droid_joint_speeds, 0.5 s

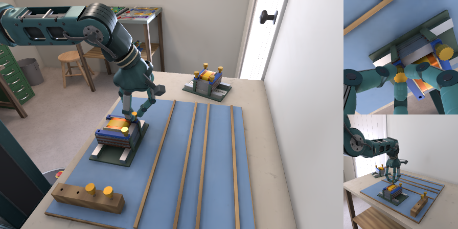R joints -11 24 66 13 -61 156, 534 103 101, -13 -7 -99, -84 -52 15, 13, tips 0 -15 151, 13 7 151, -13 7 151. Torso joints 837. Base. Camera 757 -287 455, -21 74 -64, 97 25 -3

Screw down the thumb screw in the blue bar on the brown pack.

[-0.01, -0.01, 0.02, -0.11, 0.03, 0.22, 0.87, 0.000, -0.019, 0.005, 0.021, 0.013, 0.008, -0.018, 0.012, 0.008, 0.000, 0.000, 0.000, 0.000]
